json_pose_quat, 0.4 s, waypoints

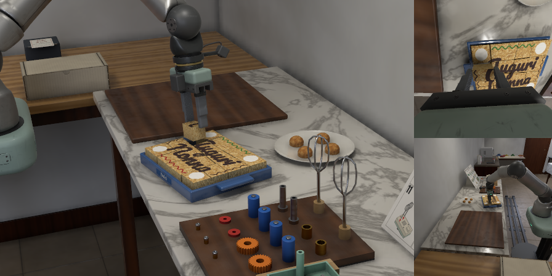R 497 -178 883, 3 -14 -99, 26 -96 14, 49. Base. Camera 112 -1574 1441, 26 89 -38, 95 -30 -5
{"arm": {"position": [0.497, -0.178, 0.883], "rotation": [0.070, 0.989, 0.130, 0.007], "gripper": 0.049}, "base": [0.000, 0.000, 0.000]}

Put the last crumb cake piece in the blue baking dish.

{"arm": {"position": [0.497, -0.179, 0.863], "rotation": [0.066, 0.988, 0.136, 0.006], "gripper": 0.048}}
